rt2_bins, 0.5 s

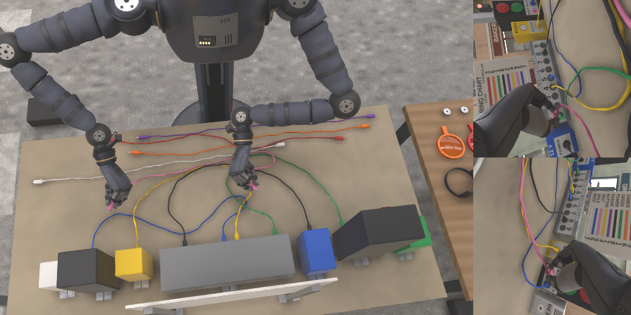R 492 -367 88, 62 -46 -64, 53 84 -9, 1, tips 11 36 124, 16 59 126, 7 45 63, -10 43 56, -22 41 51. L 480 75 88, 65 52 -56, -63 77 -2, 2, tips 13 -34 124, 16 -58 125, 7 -45 62, -10 -43 56, -22 -42 51. Base. Camera 867 -47 1274, -38 6 -92, 11 99 2

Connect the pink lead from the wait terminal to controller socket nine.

0 166 118 121 126 132 175 255 128 128 128 128 128 128 128 128 128 128 128 128 128 128 128 156 43 124 133 142 91 255 129 120 124 130 135 124 128 128 128 128 128 128 128 128 128 128 128 128
